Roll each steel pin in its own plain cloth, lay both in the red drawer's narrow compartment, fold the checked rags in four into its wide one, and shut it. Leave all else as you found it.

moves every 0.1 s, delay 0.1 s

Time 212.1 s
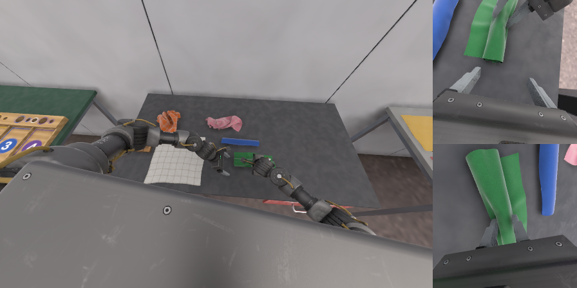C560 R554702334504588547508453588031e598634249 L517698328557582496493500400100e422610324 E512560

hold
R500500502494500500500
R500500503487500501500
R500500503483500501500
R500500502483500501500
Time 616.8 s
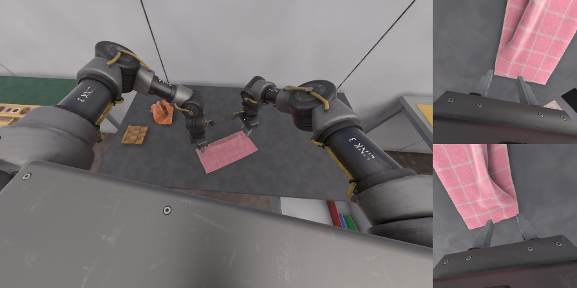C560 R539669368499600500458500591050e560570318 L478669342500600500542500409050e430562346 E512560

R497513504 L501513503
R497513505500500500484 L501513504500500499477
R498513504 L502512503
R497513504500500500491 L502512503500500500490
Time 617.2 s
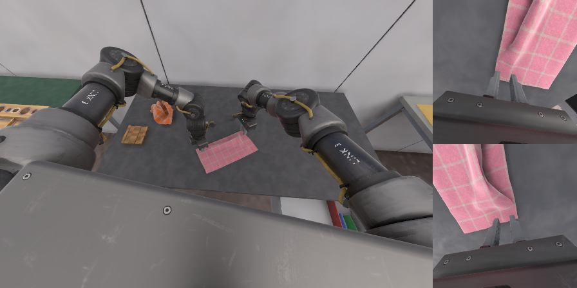C560 R538674369499600499458500591021e552576315 L479674343501600500542500409022e431565346 E512560

R496511505 L502512503
R496510504 L501512503
R498507502e494506496
Re501500499
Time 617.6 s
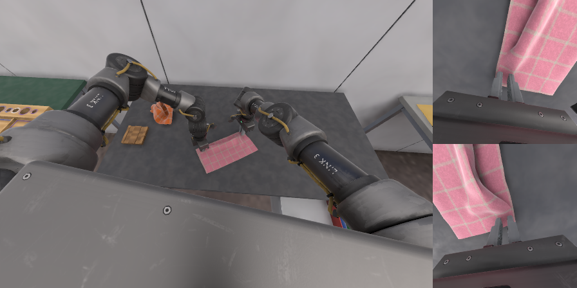C560 R536678371499600499458500591012e545582312 L479678344500600500542500409012e433569345 E512560

L501500500
hold
hold
hold
hold
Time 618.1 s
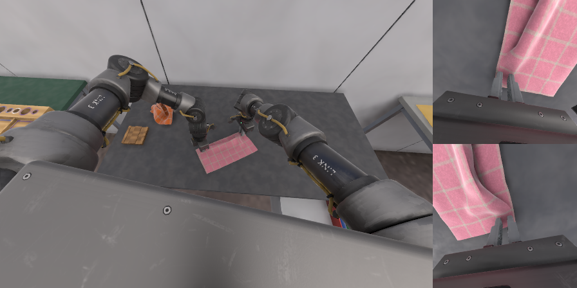C560 R536679371499600499458500591012e545583312 L480679344500600500542500409012e433569345 E512560

hold
L500499500
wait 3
L500503500
L500505500
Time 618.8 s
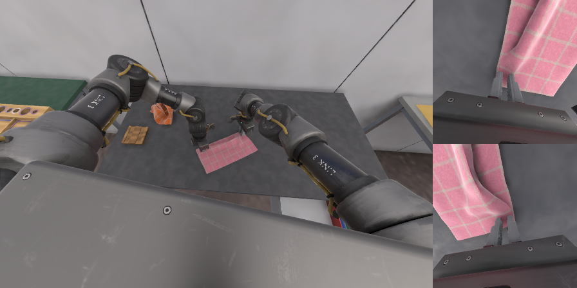C560 R536679371499600499458500591012e545582312 L479679344500600500542500409012e433569345 E512560

hold
hold
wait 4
R499499500
hold
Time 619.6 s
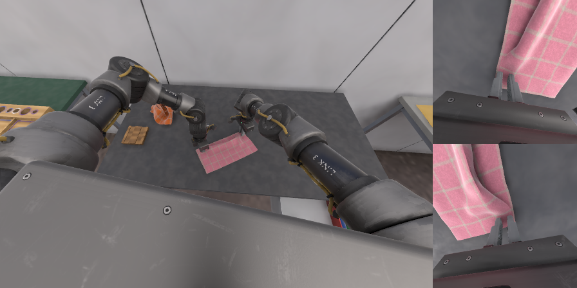C560 R536679371499600499458500591012e545582312 L479680344500600500542500409012e433570345 E512560

hold
hold
R503501497501500500500 L498500499
R504501494 L497500499
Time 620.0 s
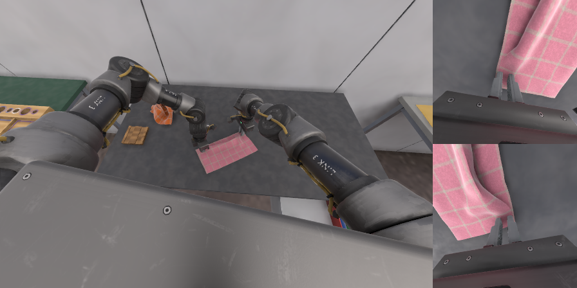C560 R536679371499600500458500591012e546582312 L479680344500600500542500409012e433570345 E512560

R505501494501500500500 L497500499
R503502496501499500500e514496504
R502503498e506501501 L499501500
R500504499e499505498 L499503500
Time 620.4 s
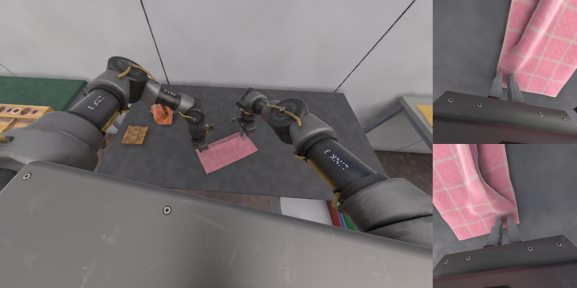C560 R537679369499600501457498590012e551580314 L478680344500600500542500409012e432570345 E512560

Re497504498
hold
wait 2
L499501499
R501500501 L497501499
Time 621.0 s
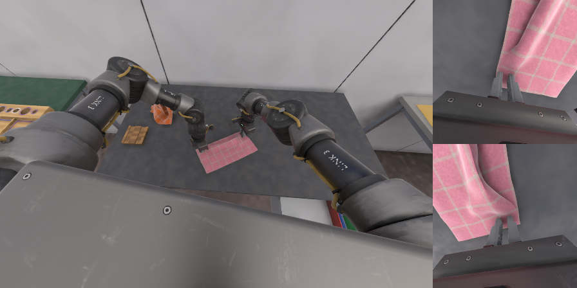C560 R538680369499600501457498590012e550581314 L478680344500600500542500409012e432570345 E512560

R502500501 L496501498
R503500501 L496501498
L496501498
R502500501 L496501498
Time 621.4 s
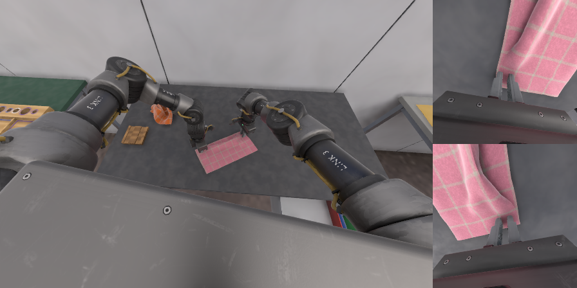C560 R538680369499600501457499590012e550581313 L477680344500600500542500409012e430570345 E512560

R502500501 L496501498
R502501501 L496501498
R502500501 L496501498
R502500501 L496501498
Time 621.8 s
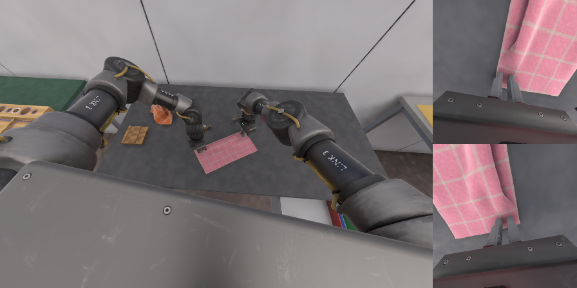C560 R539680370499600501457499590012e550581313 L476680343500600500542500409012e429570345 E512560

hold
hold
hold
R501500501 L498501498
R502500501 L497501498
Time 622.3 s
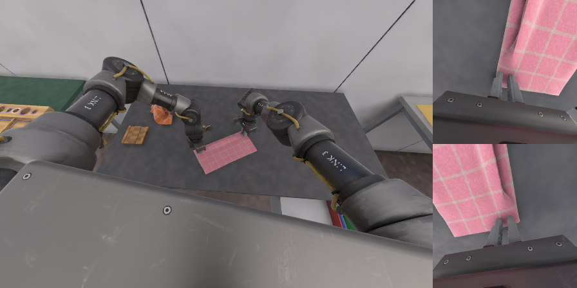C560 R540680370499600501457499590012e550582313 L475680343500600500542500409012e428570345 E512560

R503500501 L497502498
R502500501 L497501499
L498501499
hold
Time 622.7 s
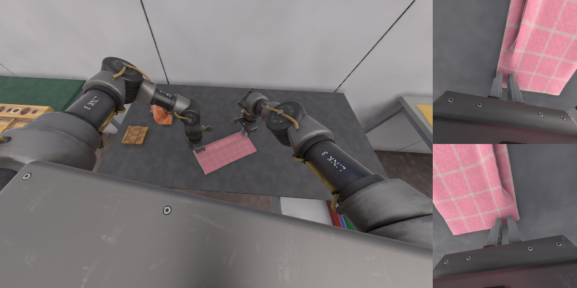C560 R541680370499600501457498590012e550582313 L474680342500600500542500409012e428570345 E512560

R500499500 L500500500
R500498500 L500499500
R500496500 L501497500
R499495499501500500511 L501495500500500500512
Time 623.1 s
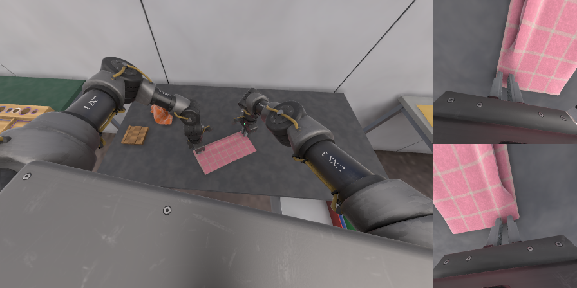C560 R541680370499600501457499590012e550581313 L474680342500600500542500409012e428570344 E512560

R500489497 L502488501
R500481495500500500523 L503481501500500500523e501485503
R500470492 L506470502e503474505
R499464490 L506464502e501473504
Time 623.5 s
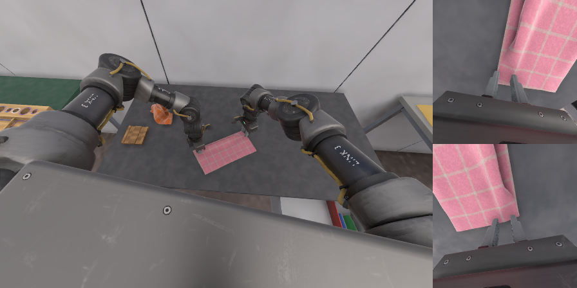C560 R540675369499600502457498590035e560573317 L475675343500600500542500409035e428565345 E512560

R500472493 L504473502e501479503
L502488501e500492501
hold
R499500500
